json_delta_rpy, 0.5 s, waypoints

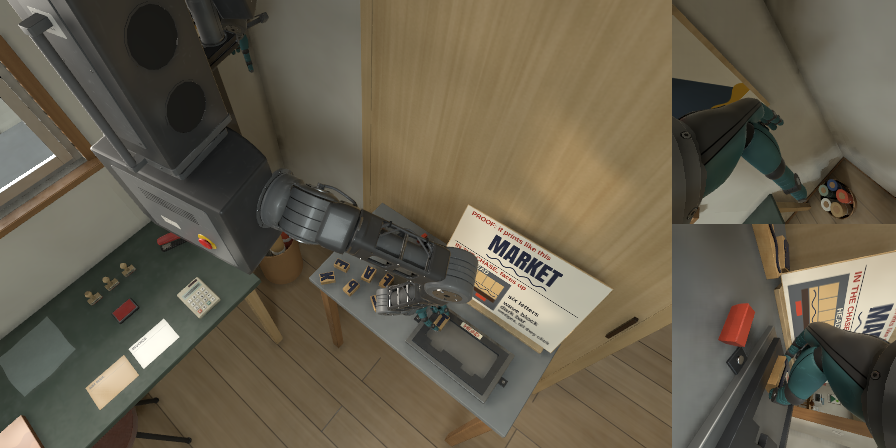R 199 -555 37, -13 -73 -67, 98 -19 1, 30, tips 15 15 124, 15 75 125, 6 45 62, -10 42 56. L 496 301 526, 1 -1 -100, -49 -87 0, 96, tips 15 12 123, 21 -106 124, 4 -106 125, -13 -107 122. Base. Camera -300 -553 1300, 44 32 -84, 50 -86 -6

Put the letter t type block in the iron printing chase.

{"right": {"position": {"x": 0.4, "y": 0.6, "z": -1.4}, "grip": 0.37, "thumb": {"thumb_x": -0.1, "thumb_y": -4.9, "thumb_z": 0.1}, "index": {"index_x": -0.4, "index_y": 4.7, "index_z": 0.2}, "middle": {"middle_x": 0.0, "middle_y": 0.0, "middle_z": -0.1}, "ring": {"ring_x": 0.0, "ring_y": -0.5, "ring_z": 0.0}}, "left": {"position": {"x": 0.2, "y": -0.1, "z": 0.1}}, "base": {"forward": -0.1, "left": -0.2, "turn_left": 0.0}}
